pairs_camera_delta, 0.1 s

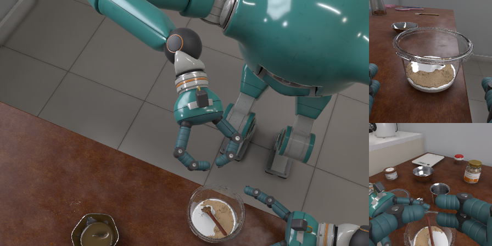R 52 83 760, 23 96 -15, -97 21 -16, 12, tips 0 -16 129, 12 13 130, -12 13 130. L 124 210 877, -92 -8 38, 26 -85 45, 126, tips 0 75 146, 12 -74 147, -12 -74 147. Camera 918, 1 -47 -89

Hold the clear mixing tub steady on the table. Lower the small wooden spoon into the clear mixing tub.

R: position x=+0 y=+0 z=+0 grip=+1 thumb thumb_x=+0 thumb_y=+0 thumb_z=+0 index index_x=+0 index_y=+0 index_z=+0 middle middle_x=+0 middle_y=+0 middle_z=+0 | L: position x=+39 y=-2 z=-22 rotation rx=+0.0 ry=+0.1 rz=+0.2 thumb thumb_x=+0 thumb_y=+0 thumb_z=+0 index index_x=+0 index_y=+0 index_z=-1 middle middle_x=+0 middle_y=+0 middle_z=+1
